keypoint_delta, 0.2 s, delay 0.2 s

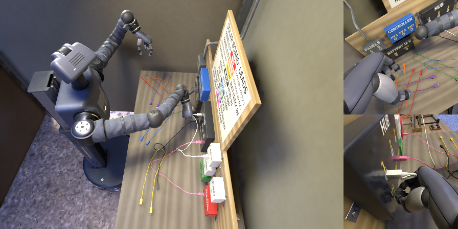R 213 999 639, 66 73 -17, -26 0 -97, 0, tips 11 42 123, 16 63 127, 7 45 62, -10 44 56, -22 42 51. L -130 753 966, -3 97 -26, -99 0 12, 24, tips 15 -20 125, 16 -74 126, 6 -44 74, -10 -41 66, -21 -39 60. Base. Camera 1116, 4 83 56, 100 -5 0

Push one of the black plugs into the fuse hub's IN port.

R500501501505500516496500484t504480501i499509498m500497508r500496506l501498505 L500500500496500501505500500t500501500i500500500m500500500r500500500l500500500 B500500500
